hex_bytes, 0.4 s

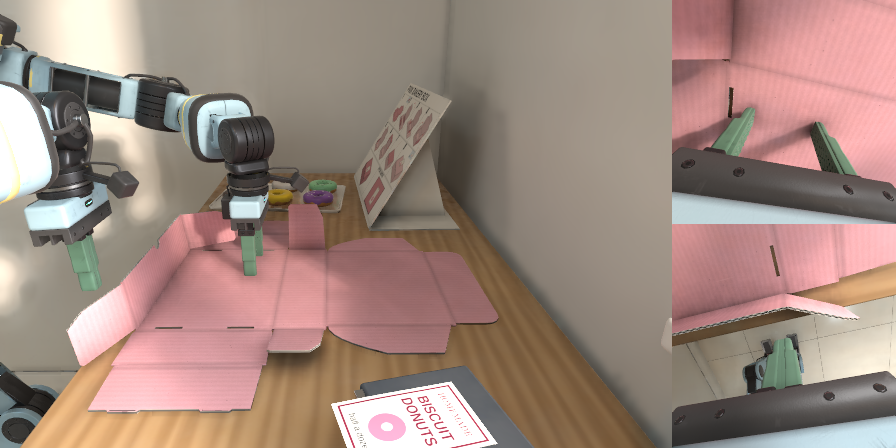R -325 297 579, 7 100 0, 1 0 -100, 0. L -141 353 772, 0 100 0, 1 0 -100, 70. Base. Camera 368, 0 35 94, 100 0 0

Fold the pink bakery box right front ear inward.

7FD8AA8C581C802803FF88008008008008008005DB800800800
